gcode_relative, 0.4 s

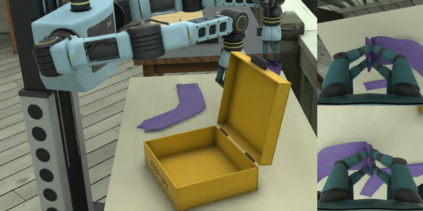R 529 37 910, 0 0 -100, -68 -74 0, 0, tips 19 -9 128, 19 7 128, -19 8 129, -19 -8 128. L 609 302 912, 0 0 -100, 14 -99 0, 0, tips 19 11 129, 19 -6 127, -19 -9 129, -19 8 128. Base. Camera 813 -1422 1572, -31 85 -43, 95 32 -6

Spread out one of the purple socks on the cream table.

T1 G91 G1 X-35.1 Y-13.6 Z-0.2 A0.1 B0.2 C1.3 S0.2
T2 G91 G1 X-42.6 Y-11.4 Z-0.7 A0.4 B0.3 C2.6 S0.0
